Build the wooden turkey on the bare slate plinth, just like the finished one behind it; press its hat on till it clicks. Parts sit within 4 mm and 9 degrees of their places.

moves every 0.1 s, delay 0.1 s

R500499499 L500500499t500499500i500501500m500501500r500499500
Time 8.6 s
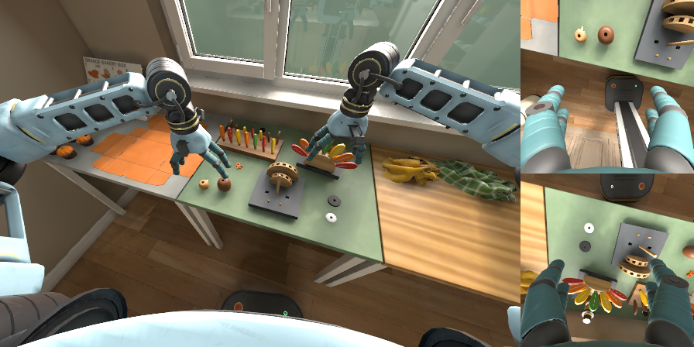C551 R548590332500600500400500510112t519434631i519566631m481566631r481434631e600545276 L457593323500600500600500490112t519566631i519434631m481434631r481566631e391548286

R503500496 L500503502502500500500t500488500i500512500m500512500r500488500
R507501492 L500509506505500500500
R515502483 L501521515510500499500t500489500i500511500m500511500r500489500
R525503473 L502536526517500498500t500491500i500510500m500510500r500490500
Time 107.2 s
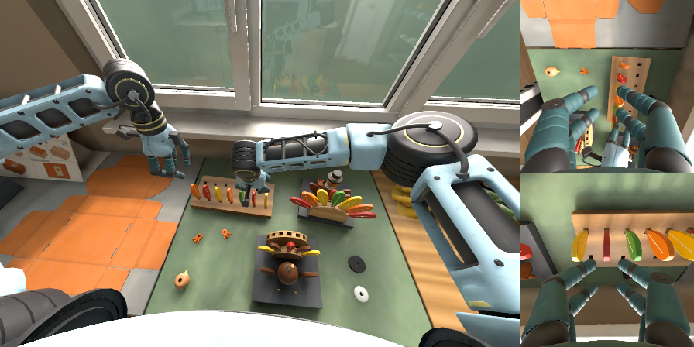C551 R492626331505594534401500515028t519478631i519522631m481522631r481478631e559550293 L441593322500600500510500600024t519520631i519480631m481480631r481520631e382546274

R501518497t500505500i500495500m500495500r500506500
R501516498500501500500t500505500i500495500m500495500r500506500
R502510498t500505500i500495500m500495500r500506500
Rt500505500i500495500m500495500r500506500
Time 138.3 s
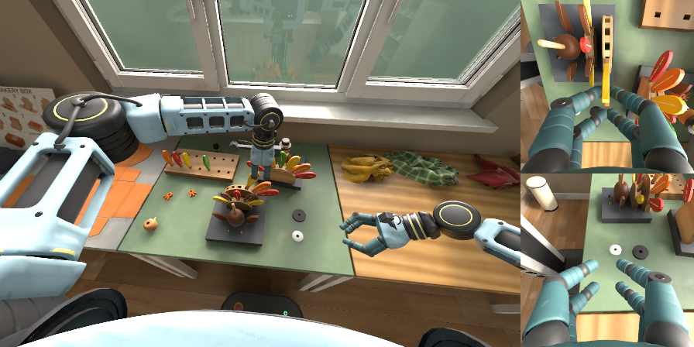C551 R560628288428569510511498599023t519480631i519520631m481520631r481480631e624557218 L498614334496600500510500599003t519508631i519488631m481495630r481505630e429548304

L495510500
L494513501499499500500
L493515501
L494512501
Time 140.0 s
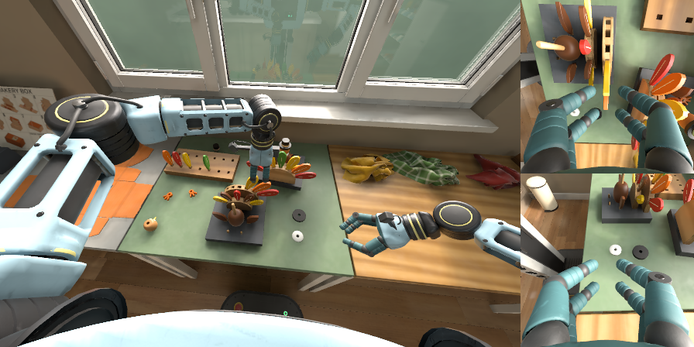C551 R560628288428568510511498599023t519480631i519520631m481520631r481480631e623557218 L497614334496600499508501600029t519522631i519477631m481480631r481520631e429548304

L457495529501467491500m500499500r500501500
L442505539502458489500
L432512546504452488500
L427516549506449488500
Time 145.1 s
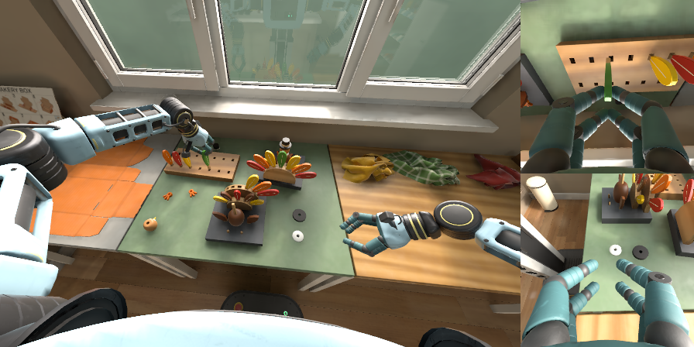C551 R560628288428569510511498599023t519480631i519520631m481520631r481480631e624557218 L443623373509594534403500526003t519511630i519491630m481496630r481507630e397555292

L550471450500554499500e491490492
L552473447500556500500
L553474447499557500500
L554475447499557500500
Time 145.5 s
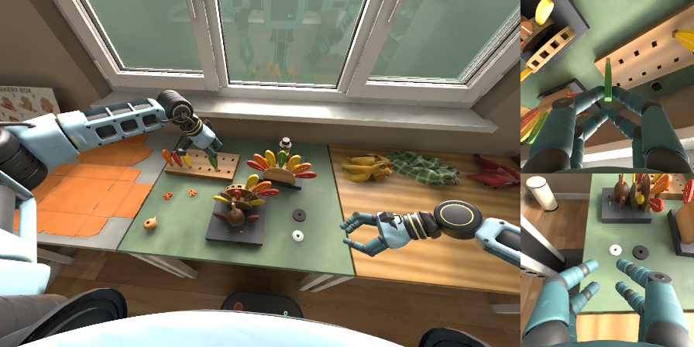C551 R560627288428569510511498599023t519480631i519520631m481520631r481480631e624557218 L458613359524594525429499570003t519511630i519491630m481496630r481507630e394552289

L552476449499556499500
L547480453499550499500
L540485460499543499500
L529493470500532499500
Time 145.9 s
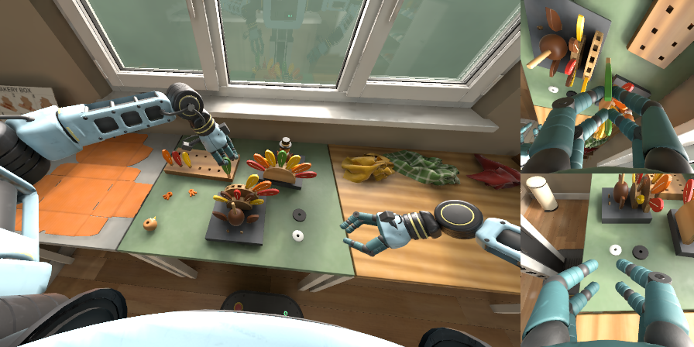C551 R560627288428569510511498599023t519480631i519520631m481520631r481480631e624557218 L474606343533594508480499598003t519511630i519491630m481496630r481507630e396550291

L520499480500521499500
L511504488500512500500
L505505494
L501504497
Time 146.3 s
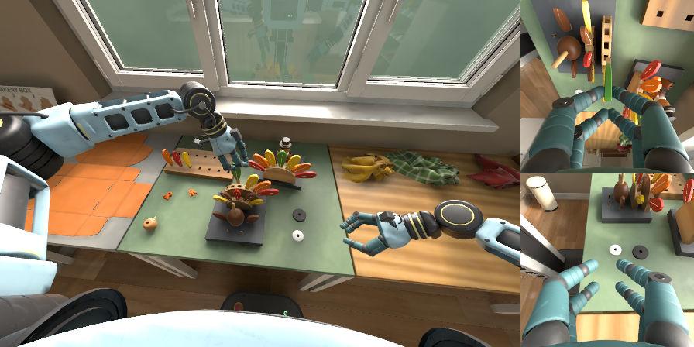C551 R560627288428569510511498599023t519480631i519520631m481520631r481480631e624557218 L482605335534594498509499600003t519511630i519491630m481496630r481507630e400550294

L499503499
L499502499
hold
hold
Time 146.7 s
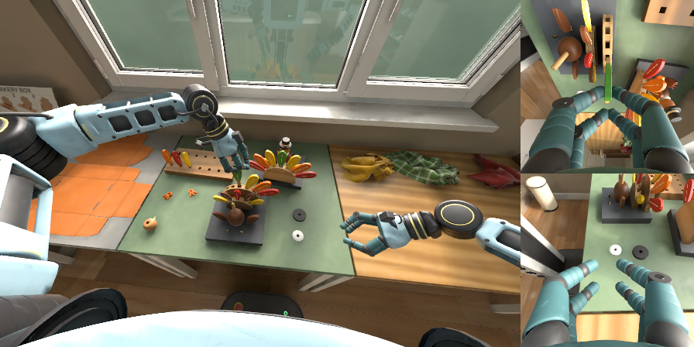C551 R560627288428569510511498599023t519480631i519520631m481520631r481480631e624557218 L482606335534594497510500599003t519511630i519491630m481496630r481507630e400551294

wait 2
L499501498
L499503497500499499500
L499505497
L499505498
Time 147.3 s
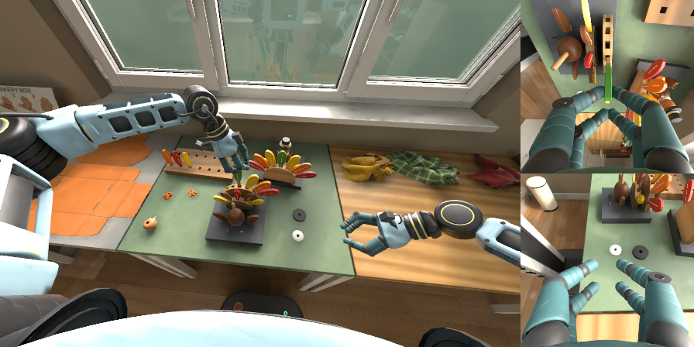C551 R560627288428569510511498599023t519480631i519520631m481520631r481480631e624557218 L482606335534594497510500600003t519511630i519491630m481496630r481507630e400551294

L499506499
L499507499
L499509499500500501500
L500511499
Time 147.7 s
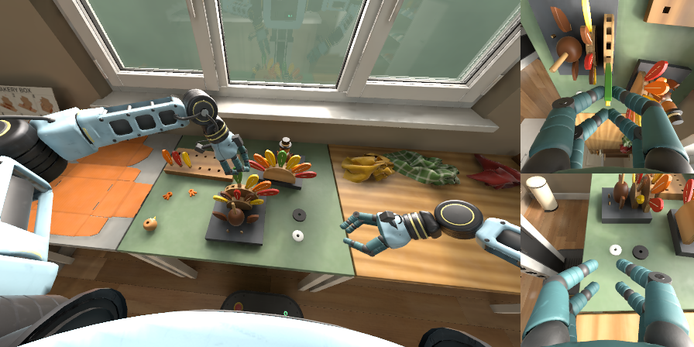C551 R560627288428569510511498599023t519480631i519520631m481520631r481480631e624557218 L482608335535594497509500600003t519511630i519491630m481496630r481507630e399552293

L500513500499500501500
L500515500
L500512500
hold
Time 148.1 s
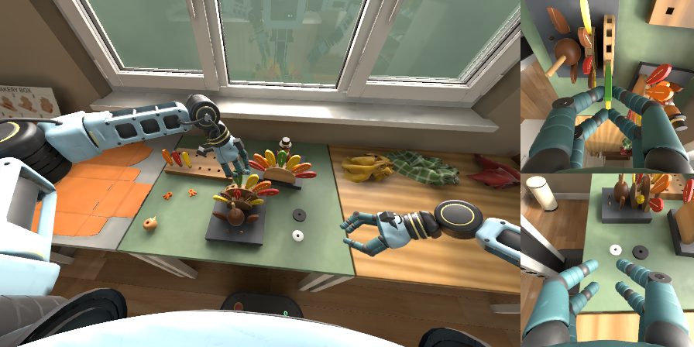C551 R560627288428569510511498599023t519480631i519520631m481520631r481480631e624557218 L482612335534594496509501600003t519511630i519491630m481496630r481507630e400553294

hold
hold
L499500499t500490496i500515493m500516491r500485492
Lt500497499i500505498m500506498r500495498
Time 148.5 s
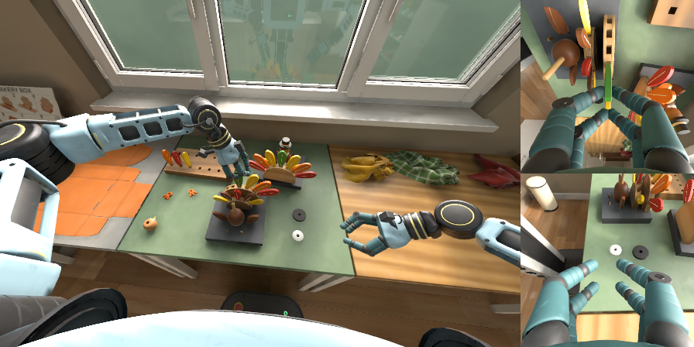C551 R560627288428569510511498599023t519480631i519520631m481520631r481480631e624557218 L482614335534594496509501600004t519511630i519491630m481496631r481507630e400554294

Lt500501500i500499500m500499500r500501500
L499498499t500503500i500497500m500497500r500503500
L499493499t500505500i500495500m500495500r500505500
L499486499t500512500i500488500m500485500r500512500
L499475499500498500500t500509500i500490500m500485500
L497468500500496500500t500504501r500509500e498485498
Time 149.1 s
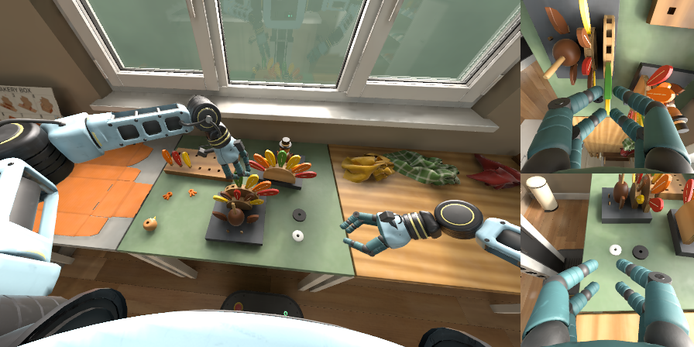C551 R560627288428569510511498599023t519480631i519520631m481520631r481480631e624557218 L482612335534594496509501600022t519520630i519482631m481486631r481516631e400553294

L489471506500490500500
L478481513500483500500
L462495524500473500500
L448506533500465500500
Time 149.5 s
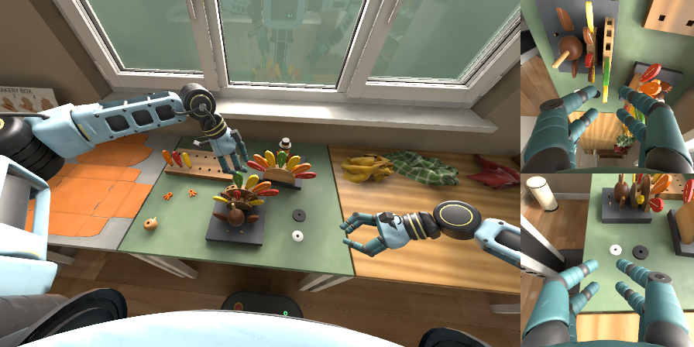C551 R560628288428568510511498599023t519480631i519520631m481520631r481480631e624557218 L480605337534594499501501600028t519522631i519478631m481479631r481522631e398550293

L438513540500460500500
L433518543500457500500
L431520545501456500500
L430522545501455500500
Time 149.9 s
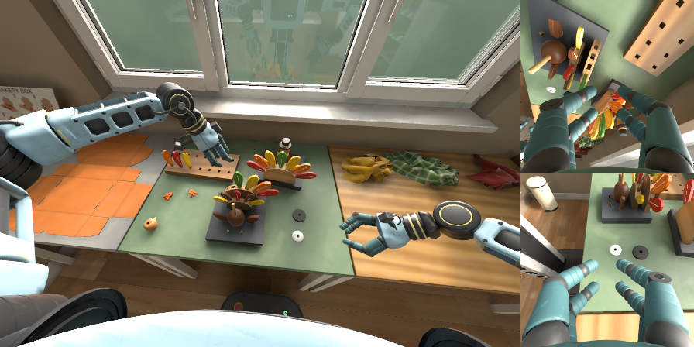C551 R560628288428569510511498599023t519480631i519520631m481520631r481480631e624557218 L463608348532594511463501593028t519522631i519478631m481478631r481522631e392551287

L431522546501455500500e494504494
L431523546501455501500e499503499
L432523545500456501500
L435522543501457501500
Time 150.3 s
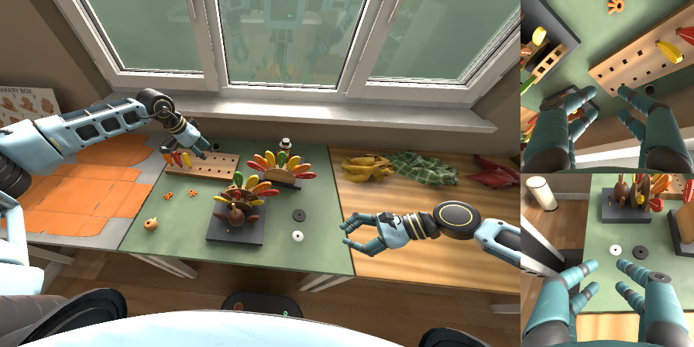C551 R560628288428569510511498599023t519480631i519520631m481520631r481480631e624557218 L442615363524594525424502565028t519522631i519478631m481478631r481522631e389553285

L443521538501462501500
L452519532501469501500
L466516523501478501500
L478513514501485501500
